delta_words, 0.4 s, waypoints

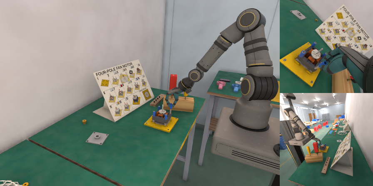R 179 470 920, -3 100 -3, -88 -1 48, 7, tips 13 29 104, 20 49 106, 5 47 105. Base. Camera 577, 0 40 92, 100 -1 0

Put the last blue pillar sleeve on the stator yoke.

R left 1 down 9 away 1 tipaway 0 close 7t500504499i499496499m500499499 B500500500
